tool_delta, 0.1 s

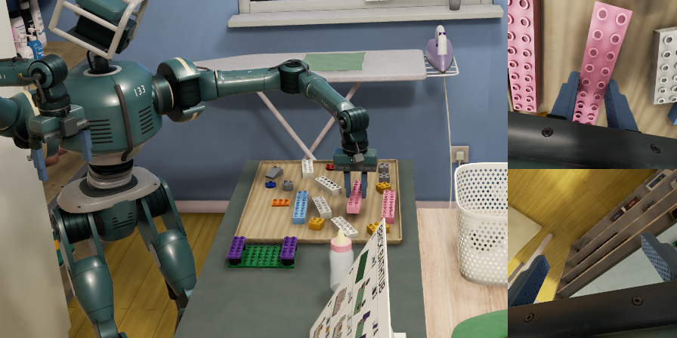R -451 619 1513, 0 100 -1, 62 1 78, 110. L 210 896 1854, 0 100 0, -97 0 24, 30. Base. Camera 945, -3 40 92, 100 7 0

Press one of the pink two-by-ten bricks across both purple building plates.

R500500500 L528522480500500518488 B500500500
